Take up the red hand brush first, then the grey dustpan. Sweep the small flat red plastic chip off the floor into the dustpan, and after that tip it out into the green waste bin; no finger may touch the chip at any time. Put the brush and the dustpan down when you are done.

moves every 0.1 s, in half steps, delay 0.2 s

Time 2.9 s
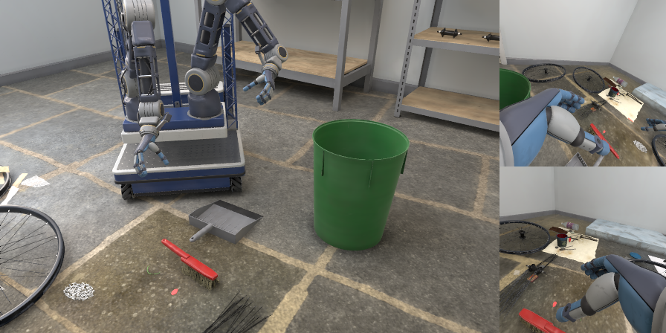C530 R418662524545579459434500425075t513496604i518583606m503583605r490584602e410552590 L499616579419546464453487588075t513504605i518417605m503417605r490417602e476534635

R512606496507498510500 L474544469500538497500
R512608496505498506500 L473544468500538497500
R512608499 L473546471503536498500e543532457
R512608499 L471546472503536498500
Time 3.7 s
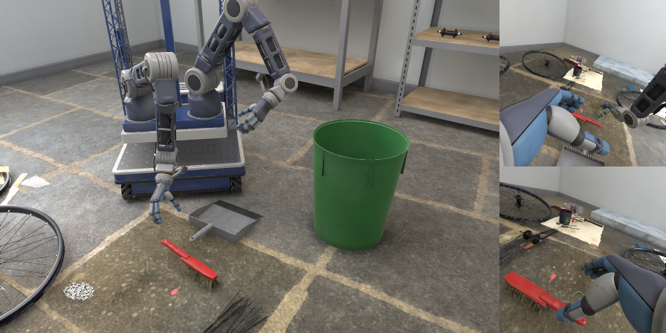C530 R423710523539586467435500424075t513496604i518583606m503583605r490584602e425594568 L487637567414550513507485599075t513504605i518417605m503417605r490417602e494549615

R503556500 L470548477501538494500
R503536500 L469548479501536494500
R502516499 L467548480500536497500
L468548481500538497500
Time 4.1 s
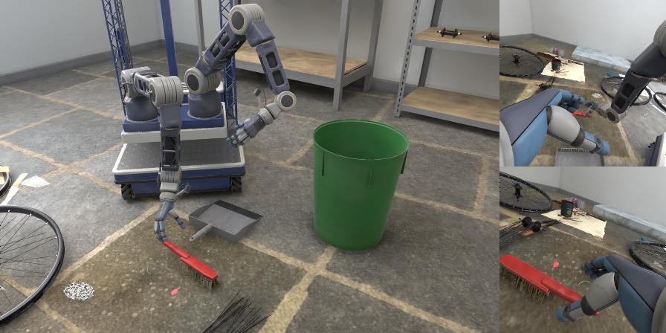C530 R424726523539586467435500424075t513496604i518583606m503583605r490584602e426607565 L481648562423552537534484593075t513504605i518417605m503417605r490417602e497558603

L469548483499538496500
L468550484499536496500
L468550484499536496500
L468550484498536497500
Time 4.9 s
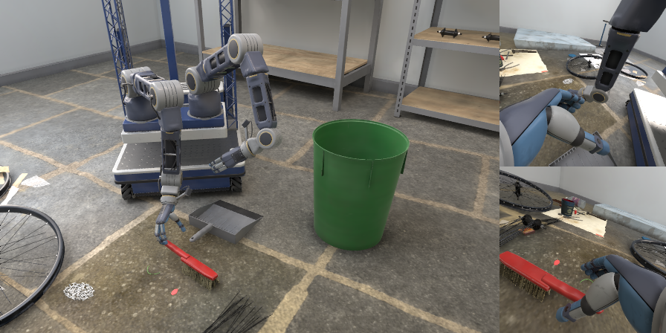C530 R424727522539586467435500424075t513496604i518583606m503583605r490584602e426608565 L468671556457555571577481561075t513504605i518417605m503417605r490417602e492579581

L484528495500520497500
L490516497499512498500
L494506499
L497502500500502500500
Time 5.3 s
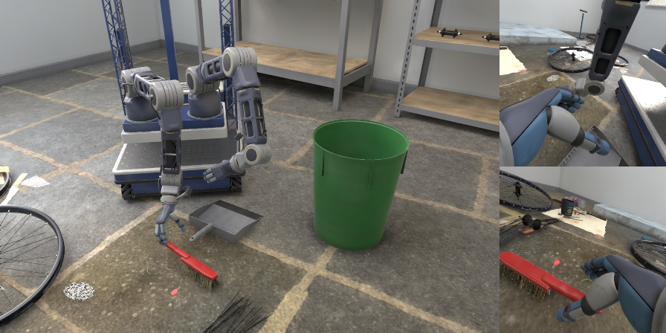C530 R425727522539586467435500424075t513496604i518583606m503583605r490584602e426608565 L464679555472556578587480545075t513504605i518417605m503417605r490417602e489585575

hold
hold
hold
hold
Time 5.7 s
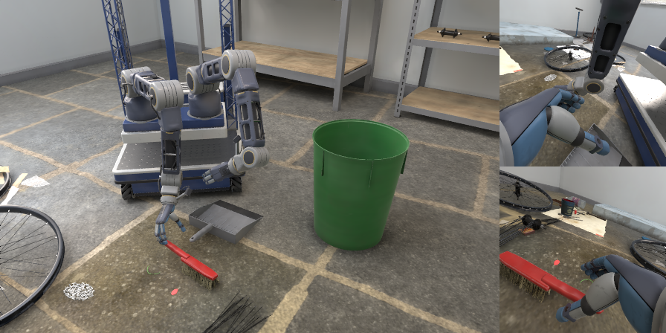C530 R424727522539586467435500424075t513496604i518583606m503583605r490584602e426608565 L464679554473556578588480544075t513504605i518417605m503417605r490417602e488586574

hold
L500496503
hold
L500496500
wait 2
R499512496t500506500i500496500m500495500r500495500
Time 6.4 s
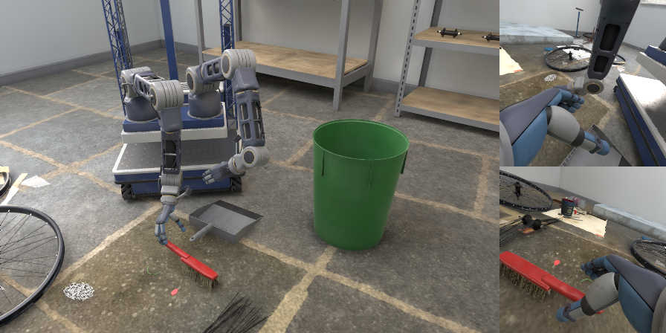C530 R425727522539586467435500424075t513496604i518583606m503583605r490584602e426608565 L464679554473556578588480544075t513504605i518417605m503417605r490417602e488585575

R500530487
R501546482m500495500r500495500
R500556480t500505500i500497499m500495500r500495500e503562498
R503556485t500506500i500497500m500495500r500495500
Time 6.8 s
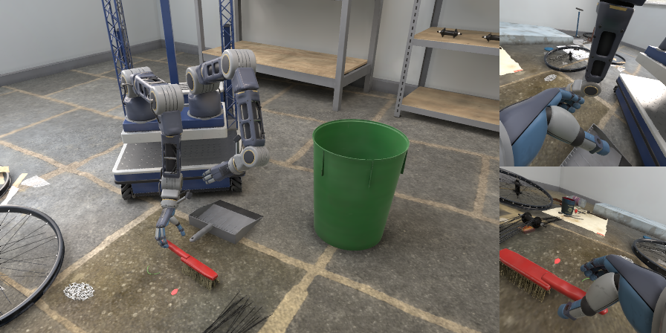C530 R425735519539586467435500424065t513502604i518579606m503578605r490578602e425614564 L464679554473556578588480544075t513504605i518417605m503417605r490417602e488585575

R506548491i500496500m500495500r500495500
R506536495t500505500i500495500m500495500r500495500
R505524496t500505500m500495500r500495500
R502512499i500496500m500495500r500495500
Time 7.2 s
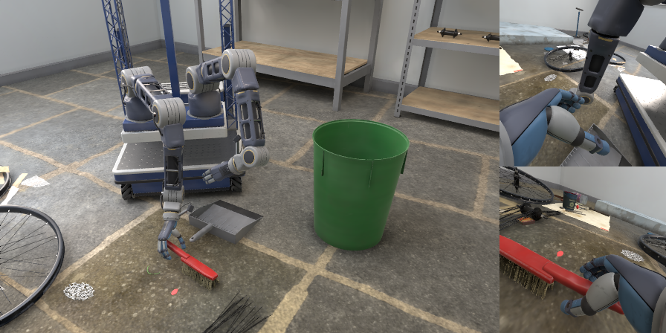C530 R426744517539586467435500424054t513507604i518575606m503573605r490573602e426625565 L464679554473556578588480544075t513504605i518417605m503417605r490417602e488585574

Rt500504500i500495500m500495500r500495500
R500498500t500504500i500495500m500495500r500495500
Rt500504500i500495500m500495500r500495500
Rt500504500i500495500m500495500r500495500
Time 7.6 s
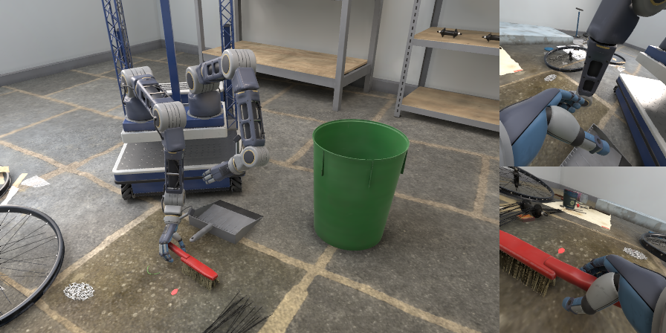C530 R426746517539586467435500424044t513512604i518569605m504567605r490567602e426627565 L464679554473556578588480544075t513504605i518417605m503417605r490417602e488585574

Rt500504500i500495500m500495500r500495500
Rt500504500i500495500m500495500r500495500
Rt500504500i500495500m500495500r500495500
Rt500504500i500495500m500495500r500495500
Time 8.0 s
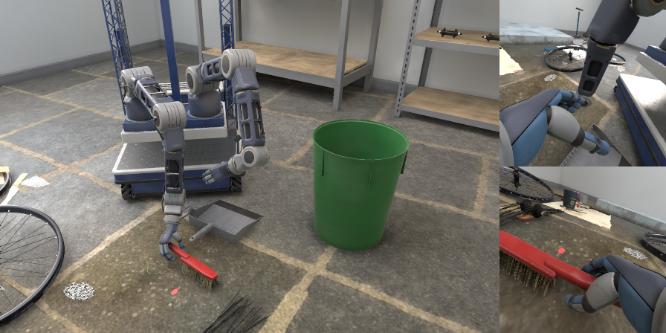C530 R426746517539586467435500424033t513516604i517563605m504561605r490561602e426627565 L464679554473556578588480544075t513504605i518417605m503417605r490417602e488585574

Rt500504500i500494500m500495500r500495500
Rt500504500i500494500m500495500r500495500
Rt500504500i500494500m500495500r500495500
Rt500504500i500494500m500495500r500495500
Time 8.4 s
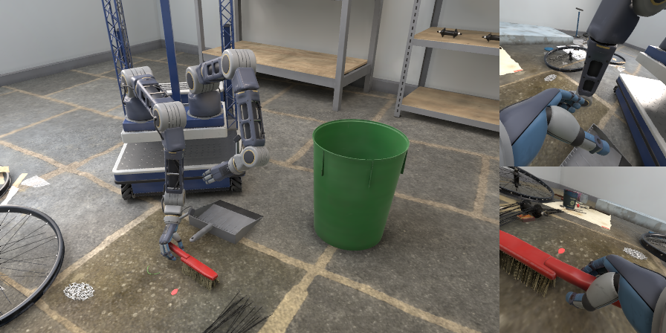C530 R426746517539586467435500424023t513521604i517557606m504555605r490555602e426627565 L464679554473556578588480544075t513504605i518417605m503417605r490417602e488585574

Rt500504500i500494500m500495500r500495500
Rt500505500i500494500m500495500r500495500
Rt500505500i500494500m500495500r500495500
Rt500505500i500494500m500495500r500495500
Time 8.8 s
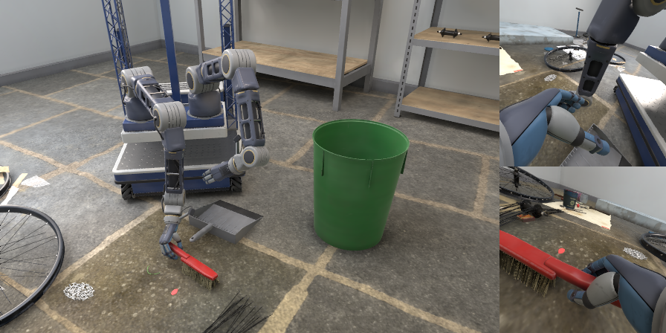C530 R426746517539586467435500424012t513525605i517550606m504549605r490549602e426627565 L464679554473556578588480544075t513504605i518417605m503417605r490417602e488585574

Rt499500500i500498500m500495500r500495500
Rt501510497i500493497m500498499r500495500
Rt502521492i499487494m500497497
R500488500t504529487i499483492m500495496
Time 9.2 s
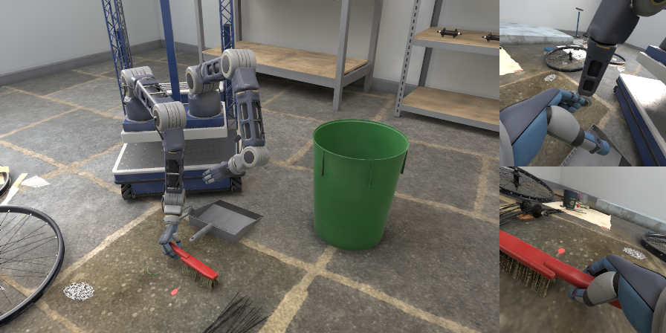C530 R426746517539586467435500424006t513527605i518547606m504543605r490543602e426627565 L464679554473556578588480544075t513504605i518417605m503417605r490417602e488585574

R500476500t503525488i499483492
R500460500i500480491
R500446500t503519491i502479490r501496498
R500440500i502477489
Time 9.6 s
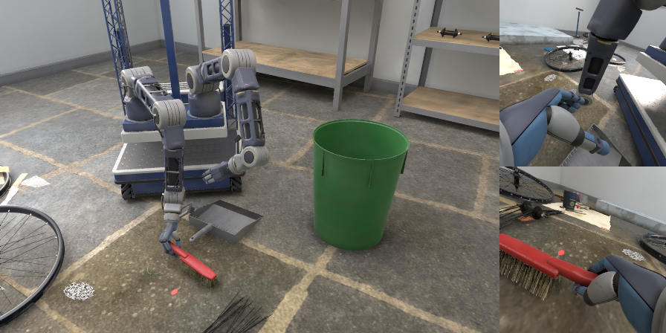C530 R426740517539586467435500424000t513536601i515548605m503540602r490541602e426623565 L464679554473556578588480544075t513504605i518417605m503417605r490417602e488585574

R500440500t502519491
R500454500t502520490
R502468499
R500482500
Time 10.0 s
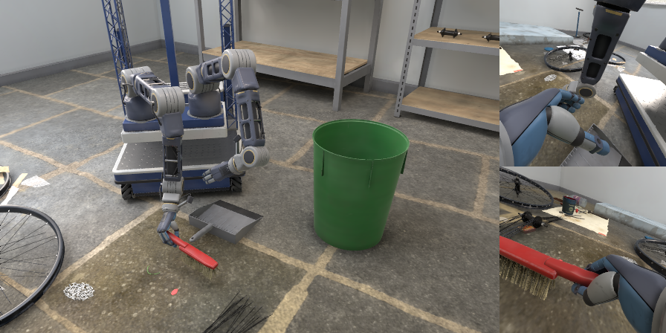C530 R426730517539586467435500424000t513535602i518547605m503540602r491538601e426611565 L464679554473556578588480544075t513504605i518417605m503417605r490417602e488585574

hold
hold
hold
R492494493 L497504500499504498500
R483490488497502500500 L494512499499510498500
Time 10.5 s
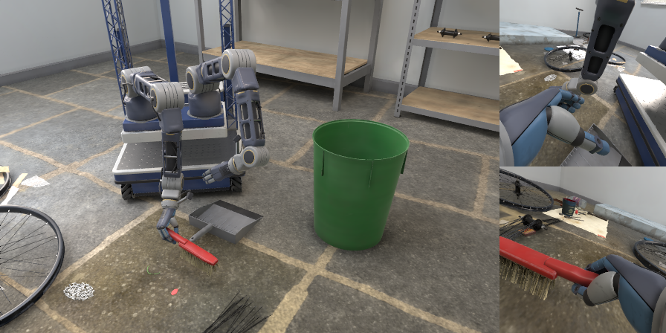C530 R426728517539586467435500424000t513535602i518547605m503540602r491537601e426609565 L464679554473556578588480544075t513504605i518417605m503417605r490417602e488585574

R471484479497504500500 L489520499499518498500
R460482470496506501500 L485526497497524500500
R447484460496508501500 L479534496497528500500
R439486456496508501500 L479540496498532497500
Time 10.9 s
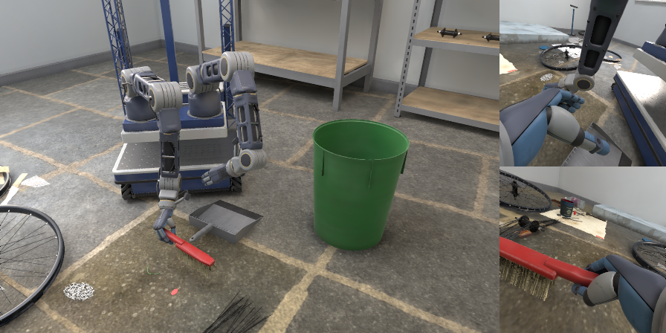C530 R421726514538586465434499425000t513535602i518547605m503539602r491537601e423608563 L462682554482557580591480535075t513504605i518417605m503417605r490417602e485589571

R435490454496508501500 L476540495498536497500
R436494456496508501500 L477540493498536497500
R441500459496506501500 L477542493497536500500
R450502465496506501500 L477542493497536500500
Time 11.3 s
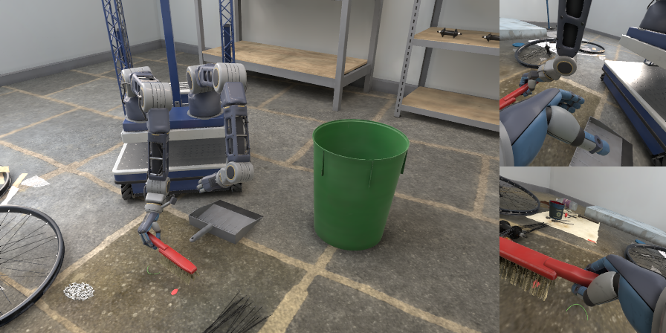C530 R408725504534586461429496429000t513535602i518546605m503539602r491537601e414609560 L458691553503558581597479512075t513504605i518417605m503417605r490417602e477598565

R466502476496504501500 L477544493496536498500
R478500484e496512498 L477546493496534498500
R490498493e503508500 L477552493496534498500
Re500502500 L476558491496536498500
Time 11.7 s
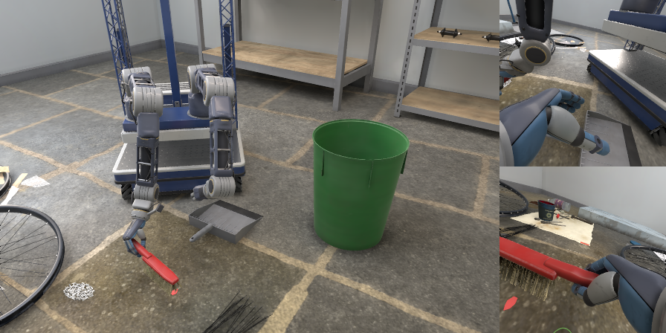C530 R399726497531585458427494432000t513535602i518546605m503539602r491537601e410612558 L454701551525560576597478486075t513504605i518417605m503417605r490417602e467609560

R500496500t503520491 L476562491497536500500
L474566492497534500500
R500496500499502498500 L477562493496532501500
L480556493496526501500
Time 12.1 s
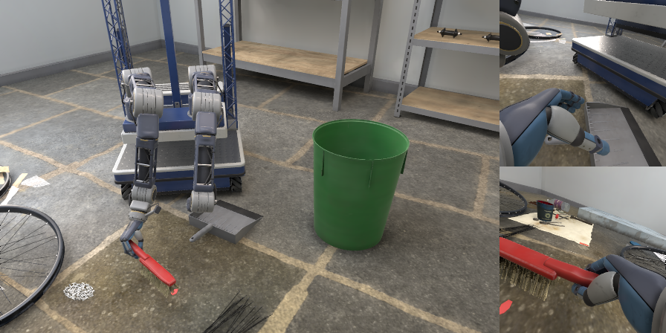C530 R398726497531585458427494432000t513534602i518546605m503539602r491537601e411612558 L450715549544561566589477462075t513504605i518417605m503417605r490417602e456623558

L486542495497518500500
L490528497499512498500
L496514498500508500500
hold
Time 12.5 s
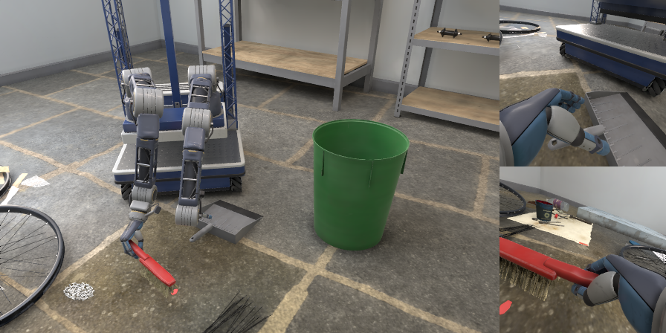C530 R398726497531585458426494433000t513534602i518546605m503539602r491537601e411612558 L446726547555562556582476447075t513504605i518417605m503417605r490417602e449634559

hold
hold
L504514505t500496500i500506500m500505500r500505500
L509532508
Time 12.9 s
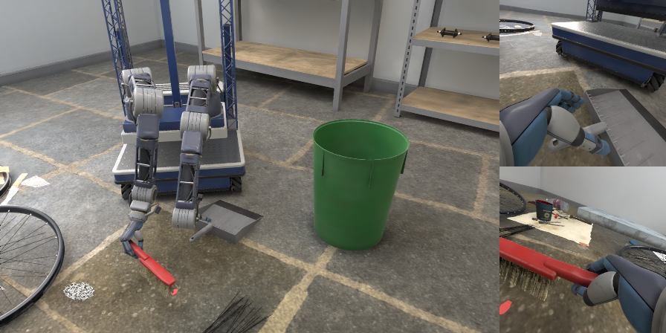C530 R398726497531585458426494433000t513534602i518546605m503539602r491537601e411612558 L446727547556562555580476445075t513504605i518417605m503417605r490417602e448635559

L514548512i500506500m500505500r500505500
Rt504520491r500499499 L515556513t500497499i500506500m500505500r500505500
L514554515t500497499i500506500m500505500r500505500
L513546513t500497500i500506500m500505500r500505500
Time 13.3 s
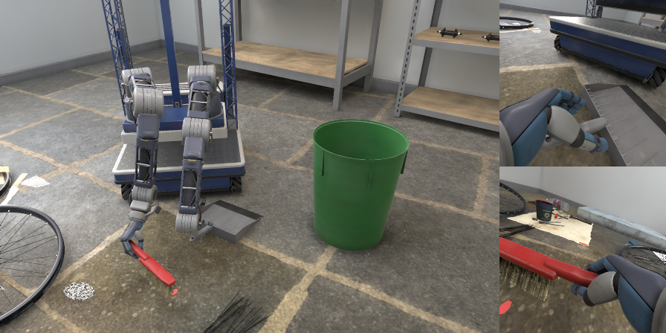C530 R398726497531585458426494433000t513534602i518546605m503539602r491537600e411612558 L449737549556562555580476445064t513500605i518424605m504423605r490423602e449644561

L510536510t500494500i500506500m500505500r500505500
L506524508t500494500i500505500m500505500r500505500
Ri498478489r500501501 L502510503i500505500m500505500r500505500
Lt500495500i500505500m500505500r500505500
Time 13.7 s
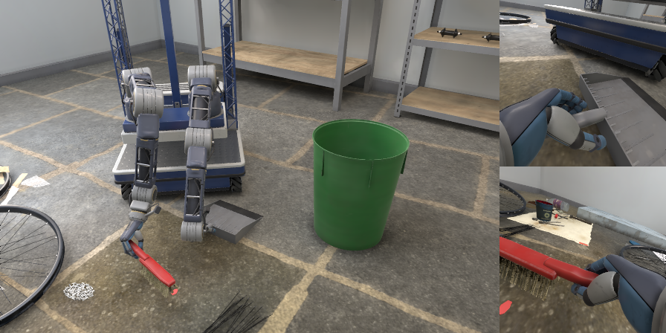C530 R398726497531585458426494433000t513534602i518546605m503539602r491537600e411612558 L451745551556562555580476445051t513494604i518432605m504429605r490429602e449653564

Lt500495500i500505500m500505500r500505500
Lt500495500i500505500m500505500r500505500
Rr500499499 L501500502t500495500i500505500m500505500r500505500
Lt500496500i500504500m500505500r500505500
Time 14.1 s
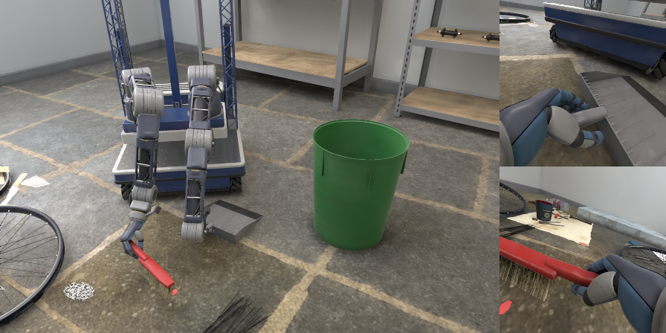C530 R398726497531585458426494433000t513534602i517546605m503539602r491537601e411612558 L451746551556562555580476445040t513489604i518438605m504435605r490435602e449654564

Lt500496500i500504500m500505500r500505500
Lt500496500i500504500m500505500r500505500
Rt504519491i499478488r500501501 Lt500496500i500504500m500505500r500505500
Lt500496500i500499500m500505500r500505500
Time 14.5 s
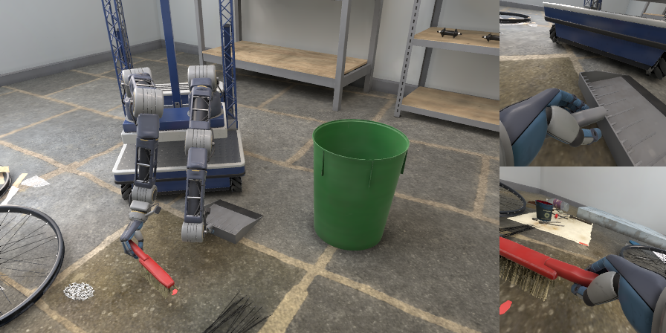C530 R398726497531585458426494433000t513534602i517546605m503539602r491536600e411612558 L451746551556562555580476445030t513484604i518442605m504441605r490441602e449654564

Lt500496500i500498500m500505500r500505500
Lt500496500m500505500r500505500
Rt503519492r500499499 Lt500495500m500505500r500505500
Lt500495500m500506500r500505500
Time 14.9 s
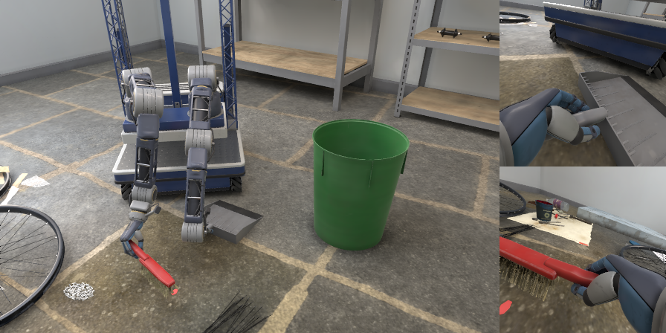C530 R398726497531585458426494433000t514534602i517545604m504539602r491537601e411612558 L451746551556562555580476445023t513480604i518442605m504447606r490447602e449654564

Lt500495500m500506500r500505500
Lt500501500m500506499r500505500
Lt500501500m500507499r500505500
Lt500494498i500503499m500504498r500501500
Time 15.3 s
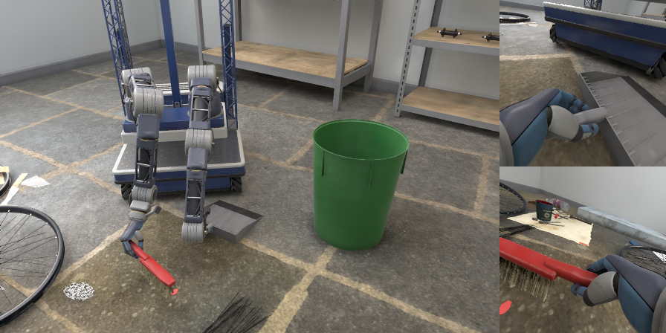C530 R398726497531585458426494433000t513534602i517545604m504539602r491536600e411612558 L451746551556562555580476445018t513477605i518442605m503451606r490453602e449654564

Lt501480494i500509498m500506497r500499500
L500494500t503469488i500515496m501508495
Ri499479489r500501501 L500488500t504468486i499515495m501510495
L500476500t502477491i499514496m501508496
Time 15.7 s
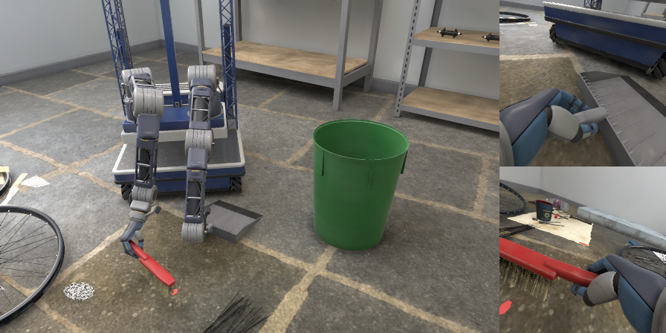C530 R398726497531585458426494433000t513534602i517545604m504539602r491536600e411612558 L451746551556562555580476445012t513473604i518444605m503454605r490454602e449654564

L500460500t502479491
L500446500t502476490i500516495m500509496
Rr500499499 L500438500t503473488i499518494m501510495
L498440501t503472487m501510495e497436487
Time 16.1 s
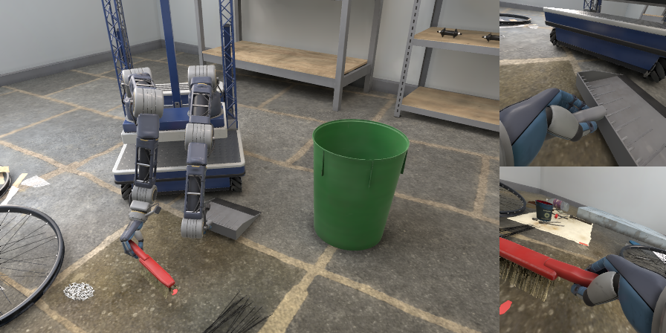C530 R398726497531585458426494433000t513534602i517545604m504539602r491537601e411612558 L451739551556563554580476445011t513472604i518443605m503454605r490453602e451643561

L498454501i499519493
L498470501
L500484500
Ri499479489r500501501
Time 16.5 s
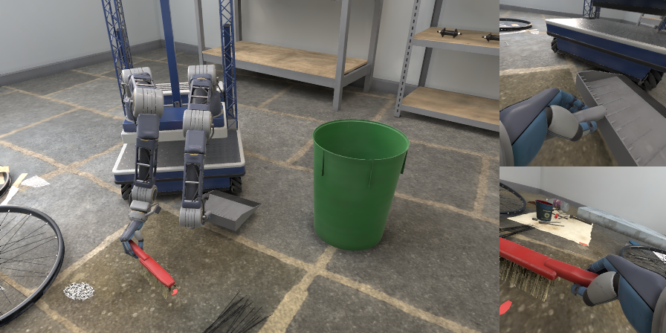C530 R398726497531585458426494433000t513534602i517545604m504539602r491536600e411612558 L451729551556563554580476445011t513472604i517443605m503454605r490453602e451632558

hold
hold
L502494499502496499500
L505488496502490499500
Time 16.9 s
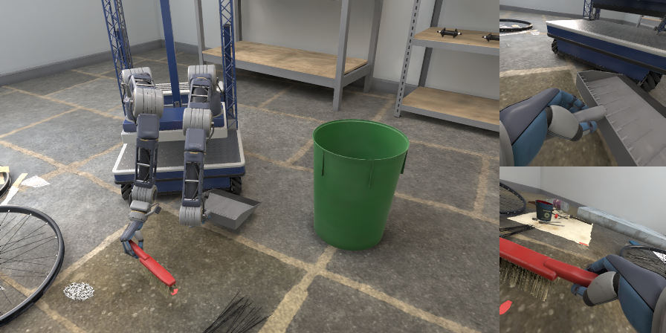C530 R398726497531585458426494433000t513534602i518545604m504539602r491537600e411612558 L451729551556563554580476445011t513472604i517443605m503454605r490453602e451631558

Rr500499499 L508482494502482499500
L510478493502476499500
L511472491503468498500
L513468490503464498500
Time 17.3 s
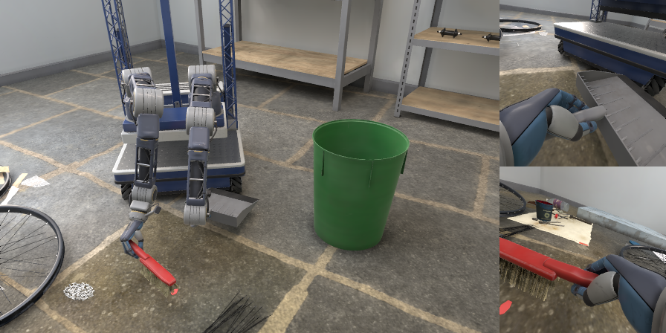C530 R398726497531585458426494433000t513534602i518545604m504539602r491537600e411612558 L452726550549562561586476456011t513472604i517443605m503454605r490453602e455629558

L517468489503462498500
L517468489503462498500
L520466490504462499500
L521468491504462499500
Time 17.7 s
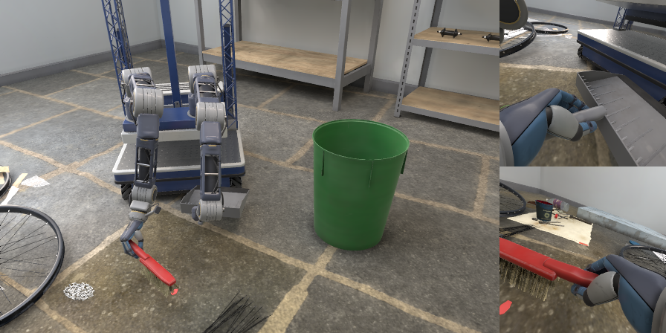C530 R398726497531585458426494433000t513534602i518545604m504539602r491536600e411612558 L455719548531561573595475481011t513472604i517443605m503454605r490453602e465625559

Rr500501501 L521468491506462498500
L523468490506464498500
L525470493507464500500
L526472495507462500500
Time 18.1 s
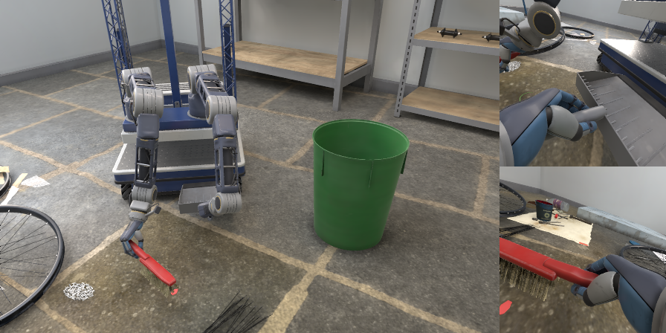C530 R398726497531585458426494433000t513534602i518545604m504539602r491537600e411612558 L459713546509559580596474508011t513472604i517443605m503454605r490453602e474620561

Rr500499499 L528472494506462501500
L528472494506462501500
L529476495506464501500
L531478494506464501500
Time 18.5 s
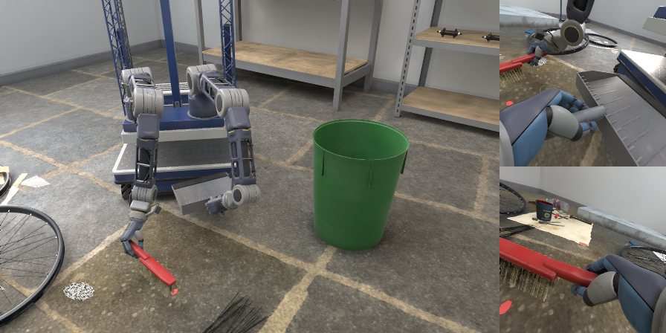C530 R398726497531585458426494433000t513534602i518545604m504539602r491537600e411612558 L465706545483555581589473537011t513472604i517443605m503454605r490453602e484615565

L532480493504462502500
L532482496503462500500
Rr500501501 L532486496503462500500
L532490493501462502500e533486523
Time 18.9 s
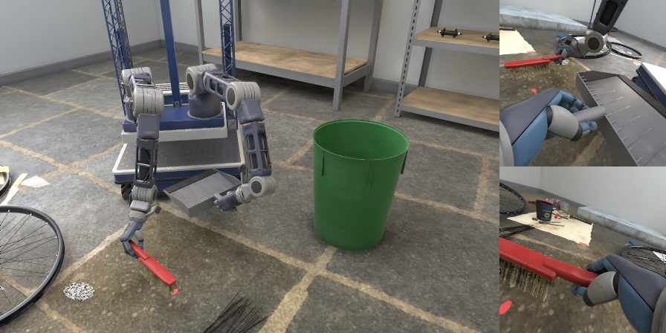C530 R398726497531585458426494433000t513534602i518545604m504539602r491536600e411612558 L470703544463554576577473557011t513472604i517443605m503454605r490453602e494610571

L531496491500464500500m500509495
L528500491500464500500
Rr500499499 L527508492500462500500
L524512492499462498500m502508496
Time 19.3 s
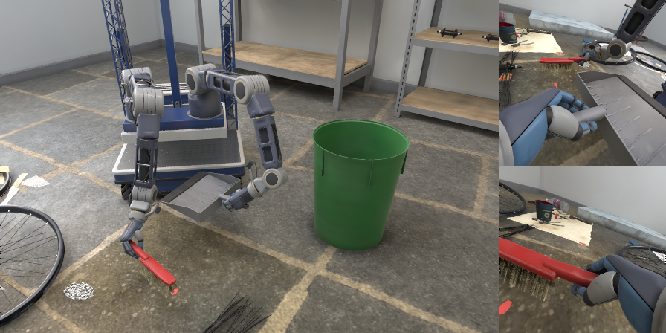C530 R398726497531585458426494433000t513534602i518545604m504539602r491537600e411612558 L476703541444554562558473577011t513472604i517443605m502455605r490453602e501607576

L520514493499462498500
L516516491499462498500
L511520491499464496500
Rr500501501 L510522493499464496500
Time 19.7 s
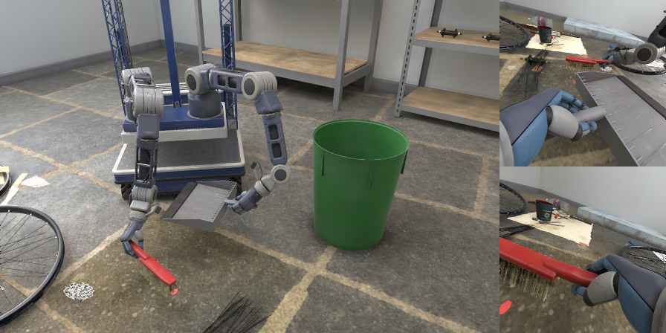C530 R398726497531585458426494433000t513534602i518545604m504539602r491536600e411612558 L480707539429556543533472590011t513472604i517443605m503454605r490453602e508606581

L507522492498462497500
L504522492499462496500
L503522490499462496500
Rt504519492r500499499 L501522492499464496500
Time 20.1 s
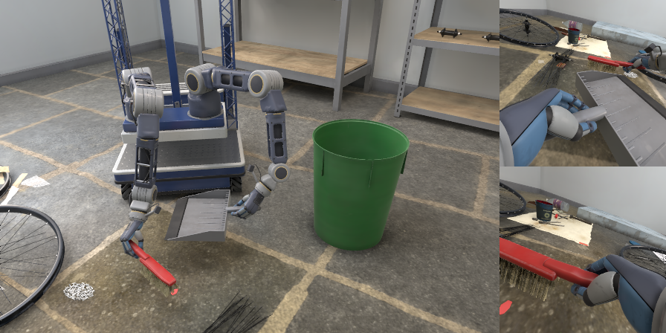C530 R398726497531585458426494433000t513534602i518545604m504539602r491537600e411612558 L482712536423560522505472596011t513472604i517443605m503454605r490453602e513607587

L500524493499464496500
L497522492499464496500e547540555
L498516494499470496500e545540559
L499512496498478497500e537544555
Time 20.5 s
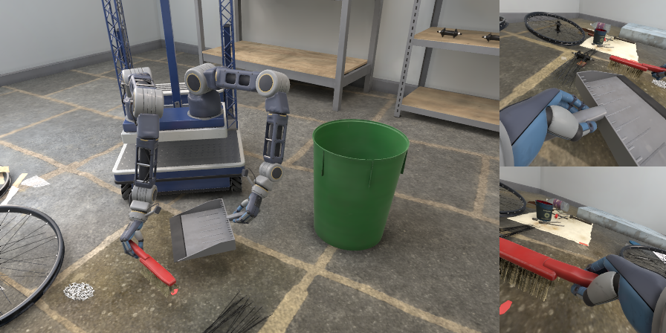C530 R398726497531585458426494433000t513533602i518545604m504539602r491536600e411612558 L482718533423563500478473594011t513472604i517443605m503454605r490453602e522612596

Rr500501501 L498510497499482498500e528542544
L496510498500482500500e511522514
L491516494500476500500m501507497
L493526490500470497500
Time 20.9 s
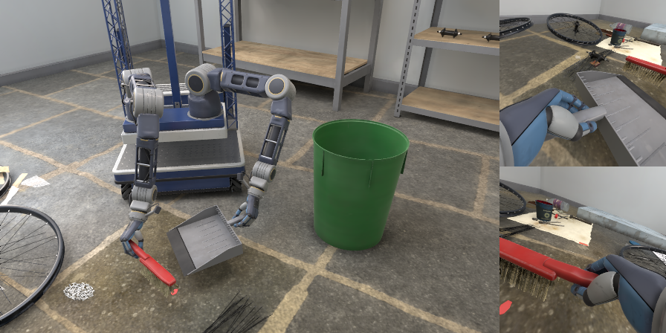C530 R398725496531585458426494433000t513533602i518545604m504539602r491537600e411612558 L481721532425565488463473589011t513472604i517443605m503454605r490453602e527619604

L496530488499468496500
R500496500r500499499 L495534486499472496500
L493532488500478497500e467522460
L494526489500484497500e479522476
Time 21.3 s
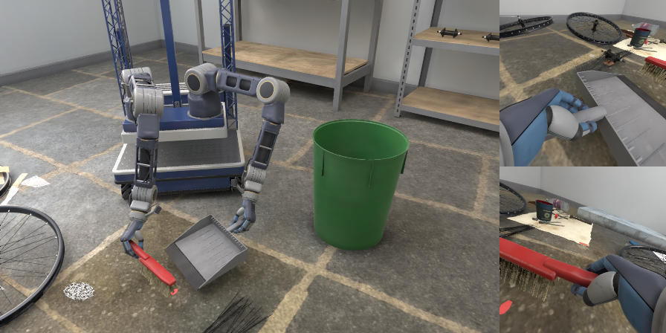C530 R398726497531585458426494433000t513533602i518545604m504539602r491537600e411612558 L480728529431568473444474579011t513472604i517443605m503454606r490453602e517618589

L497514492
L498502497498498501500
hold
hold
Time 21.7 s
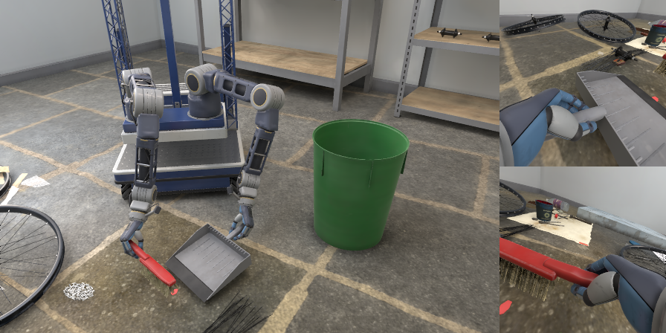C530 R398726497531585458426494433000t513533602i518545604m504539602r491536599e411612558 L479732527435569469438475574011t513472604i517443605m503454606r490453602e514620586

R501508502r500501501 L501506502
R500522500 L502516503
R500538500 L501526504497500502500
R498552501500502500500 L501532504496500501500
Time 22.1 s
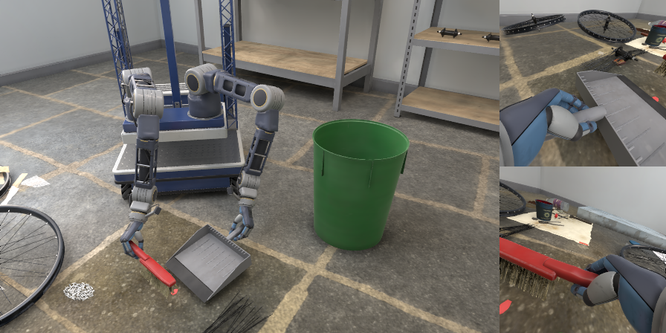C530 R398728496531585458426494433000t513533602i518545604m504539602r491537600e411614558 L479734528434569469438475574011t513472604i517443605m503454606r490453602e514622586

R498556501r500499499 L502530503
R497554500499502498500 L501526502e503532508
R497544500 L500518500e504526509
R500534500 L500510500
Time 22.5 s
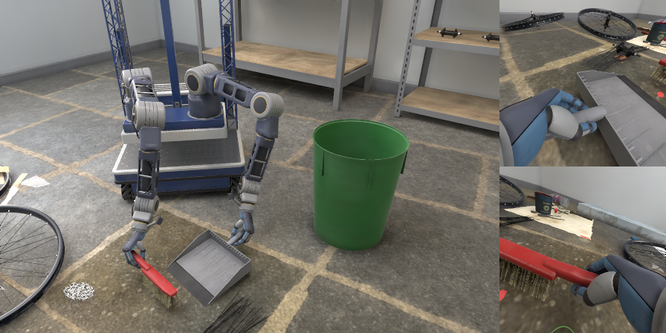C530 R397740496530586458426494433000t513533602i518545604m504539602r491537600e410626558 L480741528434568468438476575011t513472604i517443605m503454606r490453602e514630587

R500520500 L498504501
R500512503r500501501
hold
hold
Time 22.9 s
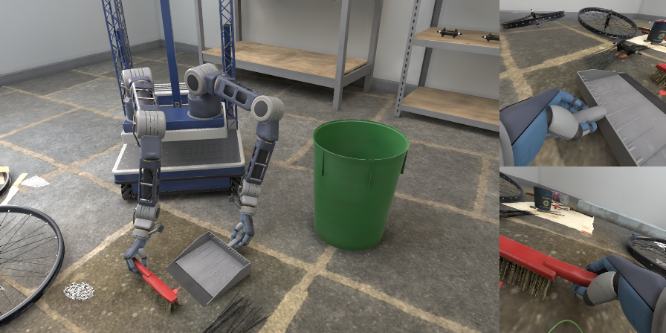C530 R397746496531585458425494434000t514534602i518545604m504539602r491536600e409632558 L479743528434568467438476575011t513472604i517443605m503454606r490453602e514632588

R500498500
Rr500499499
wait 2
R534498532
R571498564
R588494576t502518493r500501501
